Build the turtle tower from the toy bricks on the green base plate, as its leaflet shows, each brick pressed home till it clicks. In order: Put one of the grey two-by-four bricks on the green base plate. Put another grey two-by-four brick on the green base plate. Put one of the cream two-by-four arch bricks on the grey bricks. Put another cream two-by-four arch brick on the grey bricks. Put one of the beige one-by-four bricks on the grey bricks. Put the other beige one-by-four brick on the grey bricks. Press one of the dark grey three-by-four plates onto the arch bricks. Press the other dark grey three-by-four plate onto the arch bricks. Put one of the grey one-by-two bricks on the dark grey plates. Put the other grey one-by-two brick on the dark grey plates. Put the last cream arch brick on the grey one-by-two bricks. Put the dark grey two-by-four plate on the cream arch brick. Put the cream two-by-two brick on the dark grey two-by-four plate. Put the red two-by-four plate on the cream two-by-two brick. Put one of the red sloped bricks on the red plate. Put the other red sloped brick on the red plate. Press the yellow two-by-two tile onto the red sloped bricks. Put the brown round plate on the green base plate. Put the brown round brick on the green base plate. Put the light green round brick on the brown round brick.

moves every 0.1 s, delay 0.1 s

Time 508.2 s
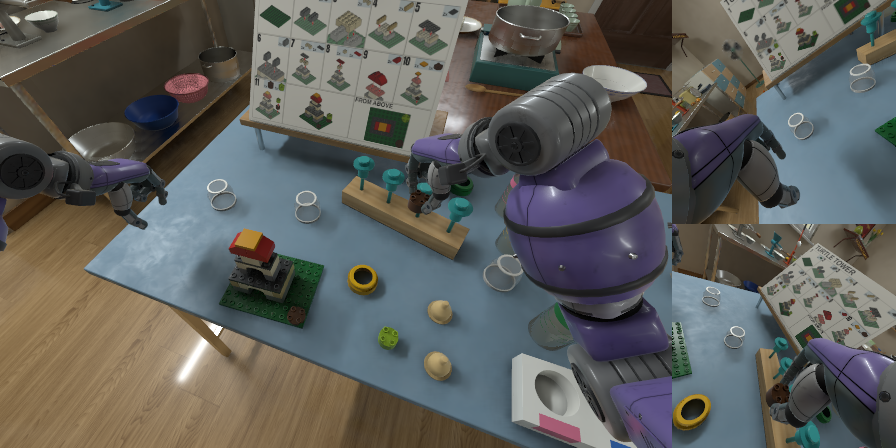C552 R527590328499600501462499593015t516526624i516567625m506545563r490544555e576590264 L416607339500600500474500404027t514482624i515424625m507457574r490459566e387567245 E500552

R443527488500485501500
R444533488500484501500
R446537488500484501500
R449538489500486501500
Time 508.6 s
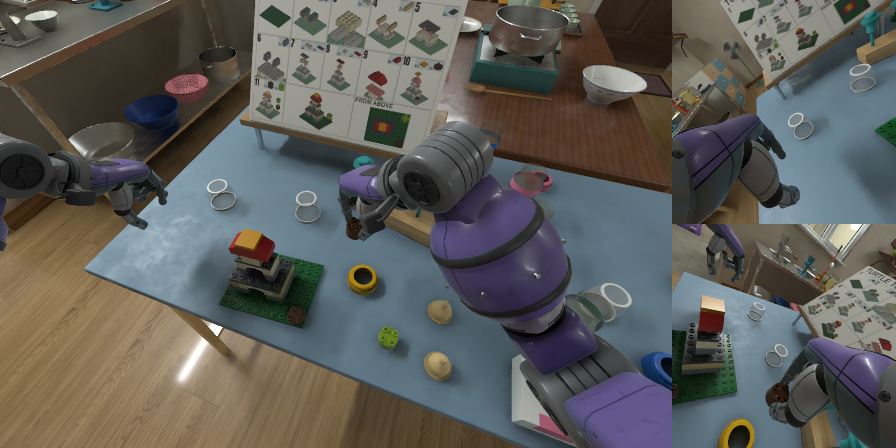C552 R504603323499600500443499582015t517526624i516567625m506545563r490544555e566595262 L416607339501600500474500404027t514482624i515424625m507457574r490459566e387567245 E500552

R458535491500488501500
R470529493501490501500
R484523497
R495517499
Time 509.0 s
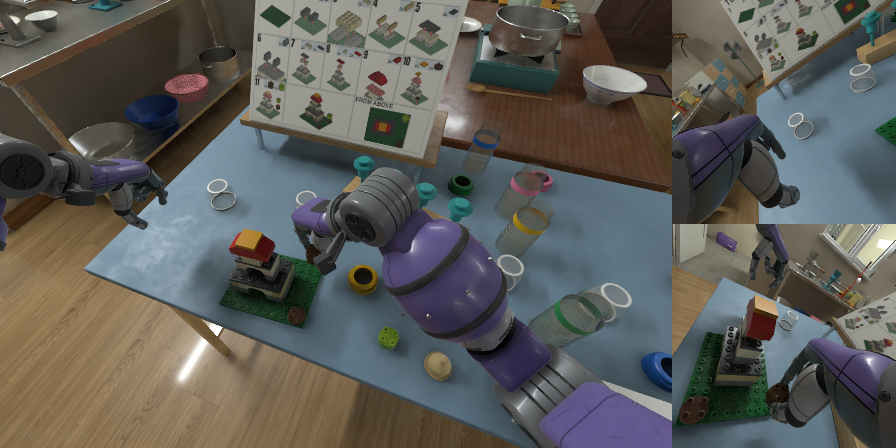C552 R490616320498600500432498573015t517526624i516567625m506545563r490544555e560598259 L416607339501600500474500404027t514482624i515424625m507457574r490459566e387567245 E500552

R501509500500500500500
R501504500
hold
hold
R500505500501498500500
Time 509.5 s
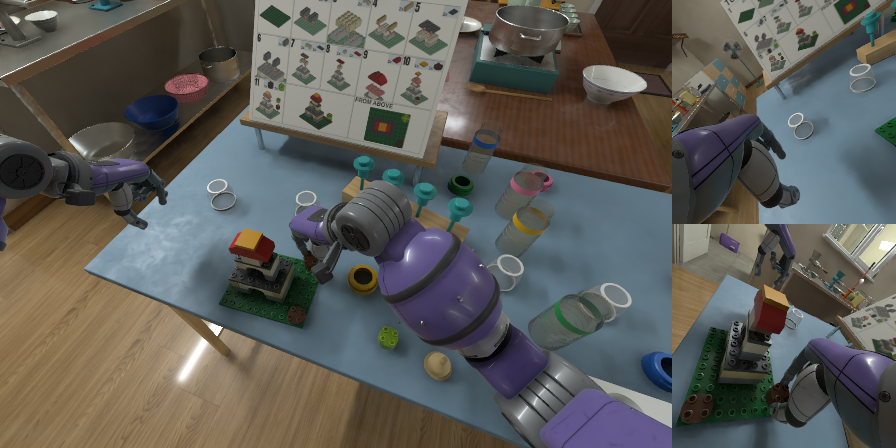C552 R490618320498600500432498573015t517526624i516567625m506545563r490544555e561598258 L416607339501600500474500404027t514482624i515424625m507457574r490459566e387567245 E500552

R501510500501496500500
R501512500
R500510500
R500508500500499500500
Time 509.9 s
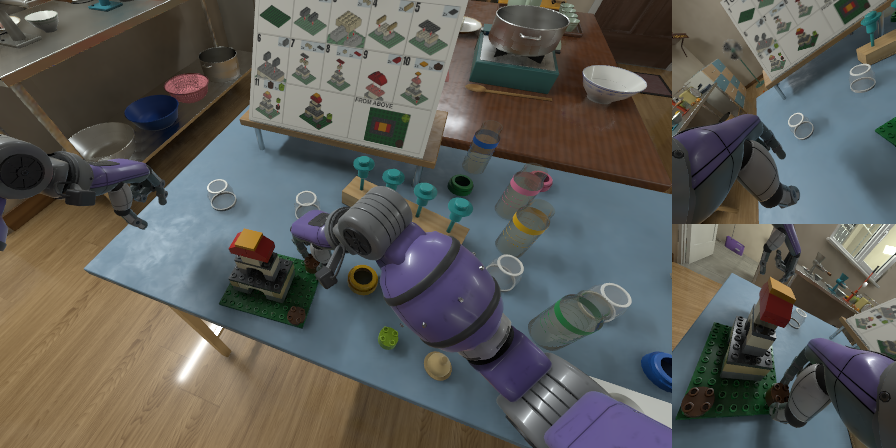C552 R490622320498600501429498570015t517526624i516567625m506545563r490544555e562599257 L416607339501600500474500404027t514482624i515424625m507457574r490459566e387567245 E500552

R500506500
hold
hold
R500504499
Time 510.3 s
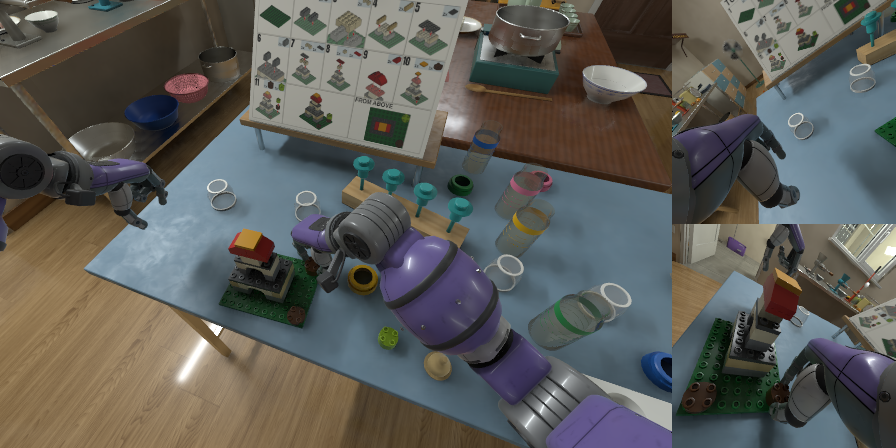C552 R490624321498600501428498570015t517526624i516567625m506545563r490544555e562599257 L416607339501600500474500404027t514482624i515424625m507457574r490459566e387567245 E500552

R501507499
R501509499
R501511499
R501509499t501517496
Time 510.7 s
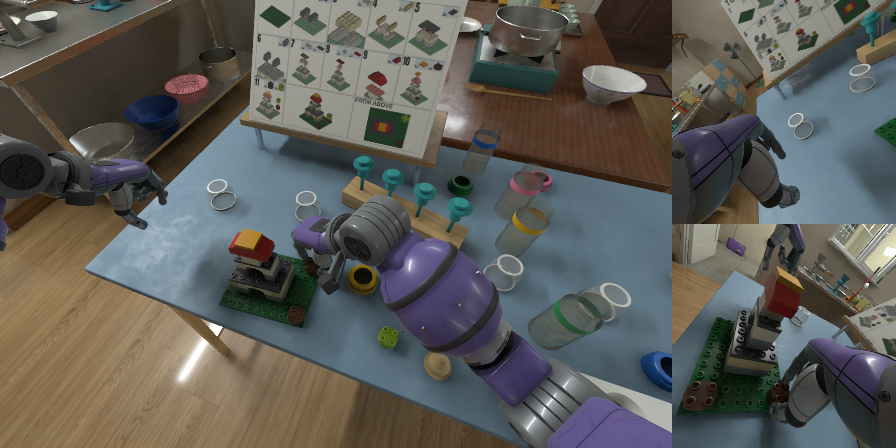C552 R490625321497600502428497570015t517526624i516567625m506545563r490544555e562599256 L416607339501600500474500404027t514482624i515424625m507457574r490459566e387567245 E500552

hold
R501505500
R500501500
R500501500
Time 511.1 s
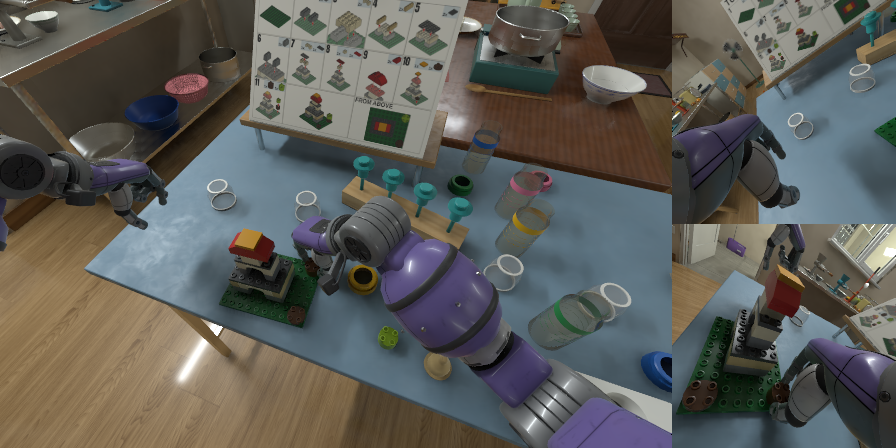C552 R490625321498600502428497570015t516526624i516567625m506545563r490544555e562599256 L416607339501600500474500404027t514482624i515424625m507457574r490459566e387567245 E500552

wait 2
R500501500t501509498i501491498
R500500500t500499500i500499500
Ri500501500
R500498500t500498500i500502500
R500490500t500498500i500502500
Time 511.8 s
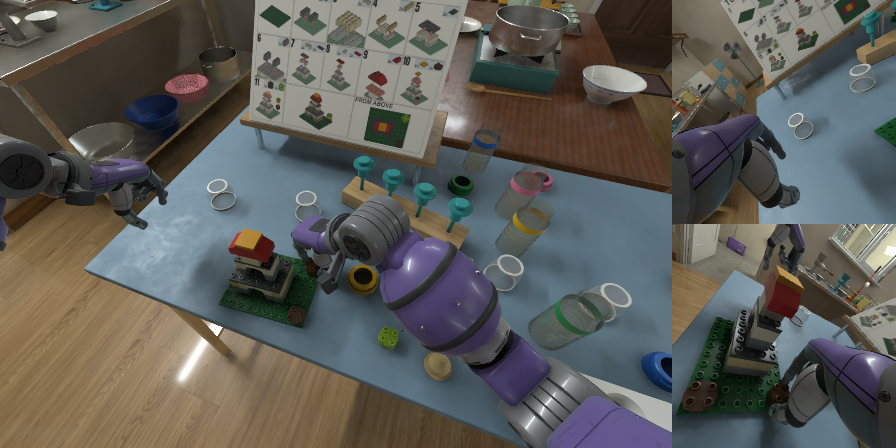C552 R490624320498600501428498570018t516524624i516569625m506545563r490544555e562599257 L416607339501600500474500404027t514482624i515424625m507457574r490459566e387567245 E500552

R502481498t500501500i500499500
R511474489500496500500t500495500i500505500m500500502r500499502
R523473477500491499500t500493500i500506500m500499506r500498506
R533479467500489499500t499493500i499507500m500500506r500497506
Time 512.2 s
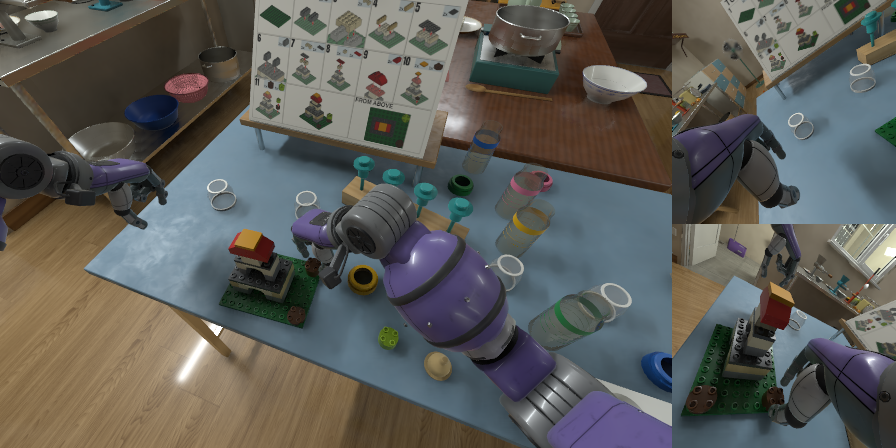C552 R493616317498600501426498567021t516522624i516572626m506545564r490543556e567597257 L416607339501600500474500404027t514482624i515424625m507457574r490459566e387567245 E500552

R539488461499488499500m500500506r500498507
R541496458498488499500m500500505r500499505
R541501459499488499500m500499505
R537507462499488500500r500500502e543488463
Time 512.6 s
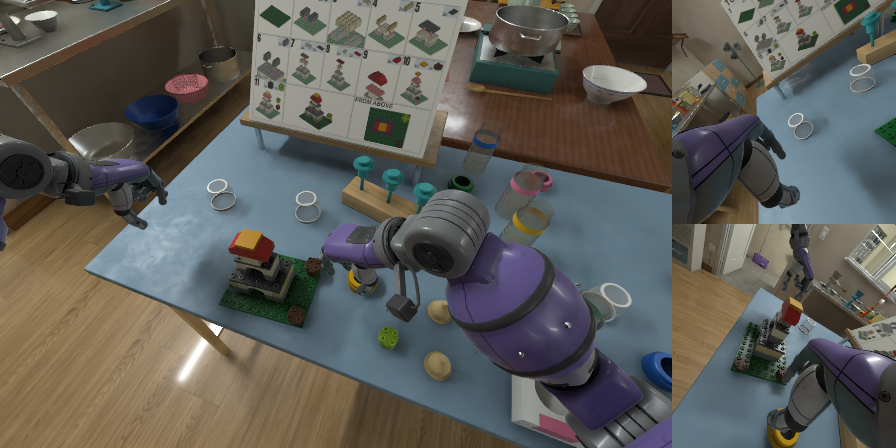C552 R509612301499600501416499554029t516517624i515577625m506544572r490540564e586594246 L416607339501600500474500404027t514482624i515424625m507457574r490459566e387567245 E500552

R531511468499490500500
R523512476499492499500r500500501
R516510484499495499500
R508507492
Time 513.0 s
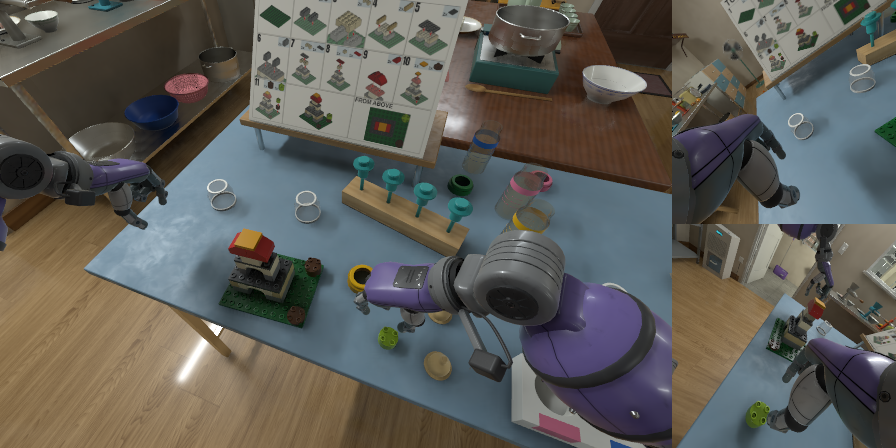C552 R521616289500600500409500542029t515516624i515577625m506543574r490540566e598589234 L416607339501600500474500404027t514482624i515424625m507457574r490459566e387567245 E500552

R502503497499499500500
hold
R500500501
R501501500
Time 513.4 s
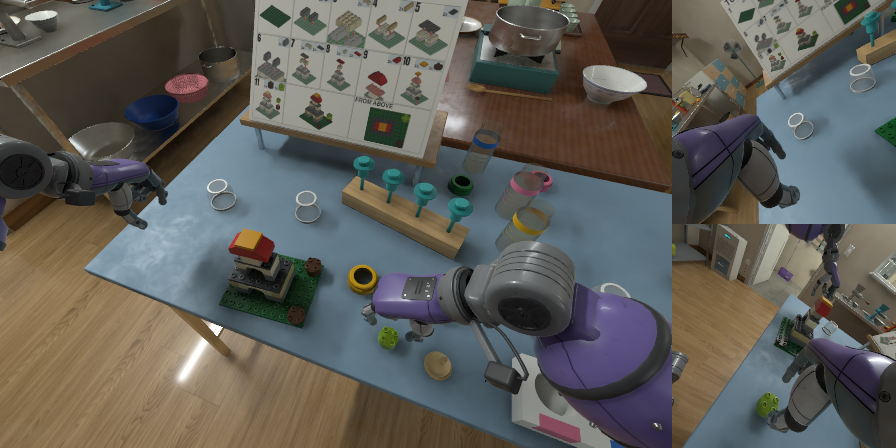C552 R522617288500600500409500541029t515516624i515577625m506543574r490540566e598589234 L416607339501600500474500404027t514482624i515424625m507457574r490459566e387567245 E500552

R501507500
R501514499
R501518499
R501517499501500499500t499503500i500497500
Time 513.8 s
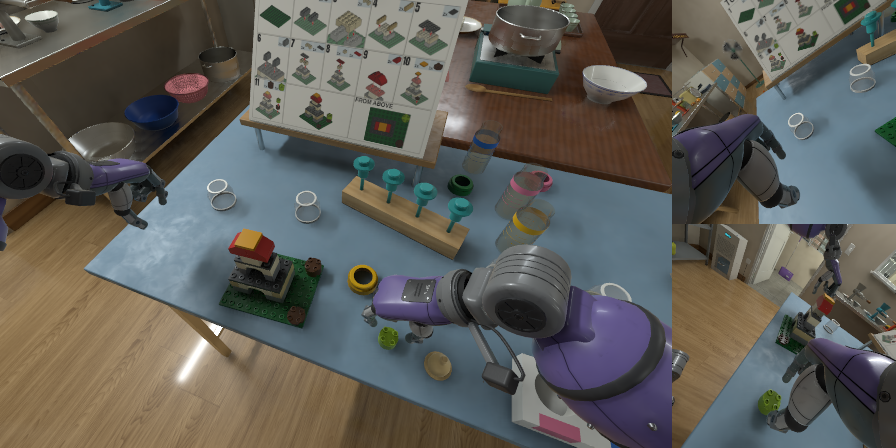C552 R522620288500600499409500541029t515516624i515577625m506543574r490540566e598589231 L416607339501600500474500404027t514482624i515424625m507457574r490459566e387567245 E500552

R500515500t499505500i500495500
R500510500t500505500i500495500
R500506500t500505500i500495500
Rt500504500i500495500
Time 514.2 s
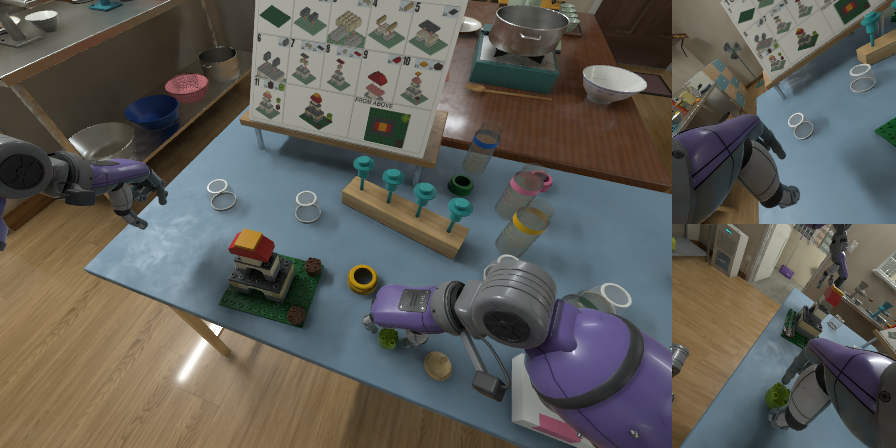C552 R523626287501600500409500541022t515521624i515572626m506543574r490540566e598590230 L416607339501600500474500404027t514482624i515424625m507457574r490459566e387567245 E500552

Rt500504500i500494500
Rt500504500i500494500
R500498500t500501500i500497500
R500495500t501507498i501493498m500500499r500500499
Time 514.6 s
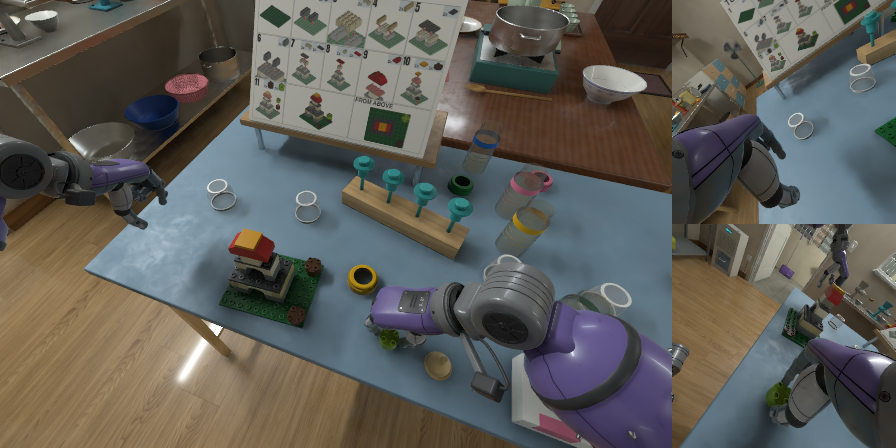C552 R523626287501600500409500541017t515524625i515568626m506543574r490540566e598590230 L416607339501600500474500404027t514482624i515424625m507457574r490459566e387567245 E500552

R500491500t501514496i502487496m500500497r500500497
R500487500t502520494i503482494
R500484501m500500497r500500497
R500484501i502482494m500500497r500500497
